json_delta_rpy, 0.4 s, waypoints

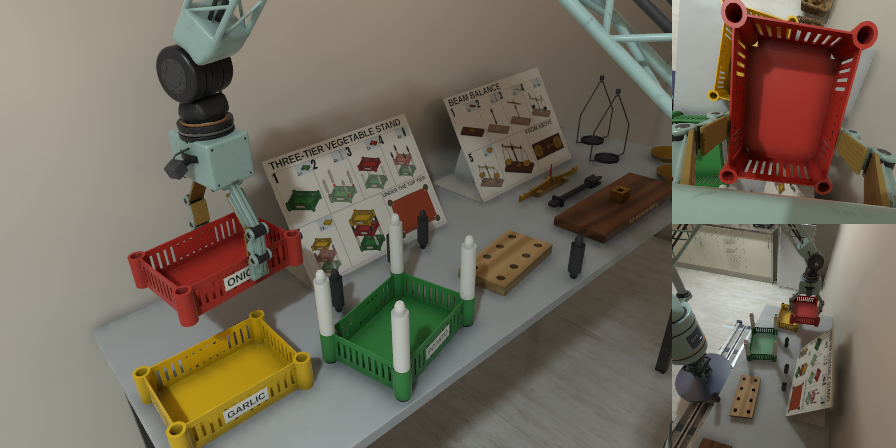R 809 263 180, 2 1 -100, 99 10 2, 158. Base. Camera 21 591 683, 71 -51 -48, -62 -78 -9

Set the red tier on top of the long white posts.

{"arm": {"position": {"x": -102.3, "y": -89.9, "z": 54.3}, "rotation": {"roll": -0.6, "pitch": 1.2, "yaw": 2.9}, "grip": 0.84}, "base": {"forward": -0.1, "left": 0.0, "turn_left": 0.0}}
